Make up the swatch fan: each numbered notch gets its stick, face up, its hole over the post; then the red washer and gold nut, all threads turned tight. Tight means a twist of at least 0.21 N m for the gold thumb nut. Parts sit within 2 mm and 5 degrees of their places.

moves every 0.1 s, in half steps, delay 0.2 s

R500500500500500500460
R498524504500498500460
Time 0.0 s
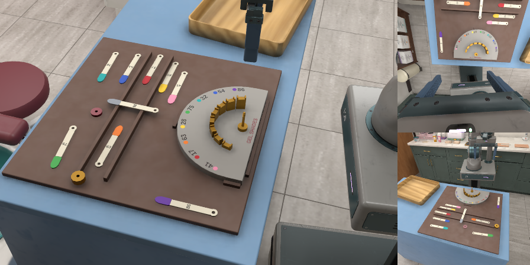C546 R525617414499600500514500599110e611543425

R495560510500494500460
R483588532500480500460
R469596558500462500460
R455596587500442500500
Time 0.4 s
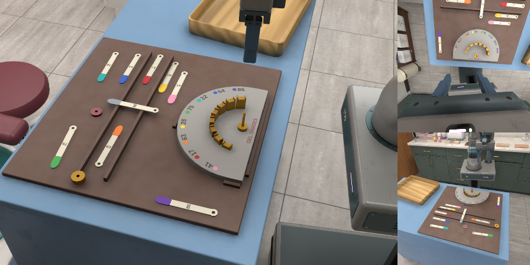C546 R525625416499600500511500599046e609543425

R443596610500428500500
R437596623500420500500
R434596629500416500500
R432596630499414501500
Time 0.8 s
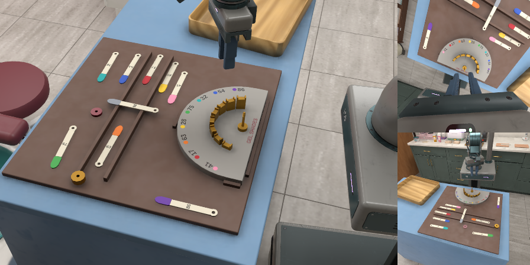C546 R514645434500600500469500595022e594545428

R434596629499416501500
R436596622501420501500
R443596610501428501500
R456594582500444503500
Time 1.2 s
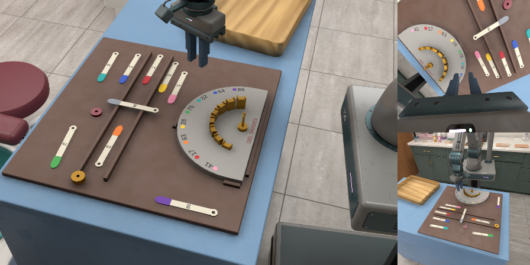C546 R501664461501600499421501561022e571554440

R471590554500464503500
R485570528501482501500
R493542510501494501500
R499518501
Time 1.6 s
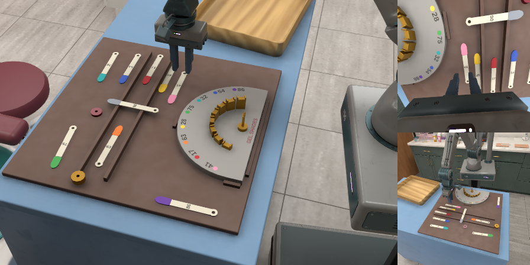C546 R493683476501600499404501530022e557567455

R500506500
hold
hold
hold
